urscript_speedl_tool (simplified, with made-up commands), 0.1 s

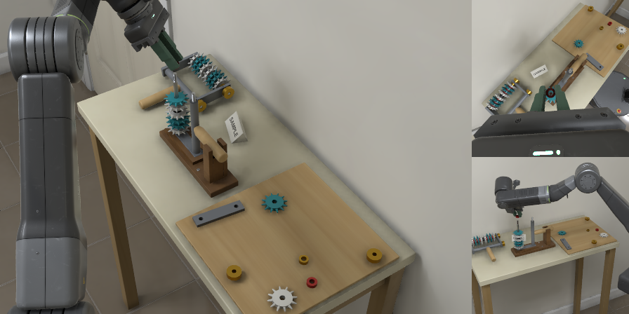R -131 874 1194, 53 84 -12, -22 0 -98, 18. Camera 1102, 0 70 72, 100 0 0

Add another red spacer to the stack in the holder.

speedl(in_tool([-0.020, -0.001, 0.030, -0.01, 0.01, -0.03]), a=5)
rq_move(255)
